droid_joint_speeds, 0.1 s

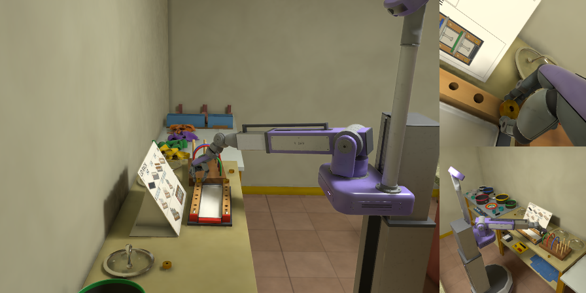R joints 34 80 133 19 -48 -32, 664 -339 902, -1 1 -100, 98 -18 -1, 23, tips 15 28 121, 24 65 123, 6 67 123, -8 29 71, -17 30 62. Torso joints 707. Base. Camera 596 1577 1659, -2 -96 -29, -100 1 2

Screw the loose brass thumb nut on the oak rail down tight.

[-0.36, 0.00, -0.011, -1.96, -0.14, 3.24, 0.91, 0.000, 0.000, 0.000, 0.000, 0.000, 0.000, 0.003, -0.010, -0.003, 0.000, -0.003, -0.011, 0.000, 0.000, 0.000, 0.000, 0.000, 0.000, 0.00]
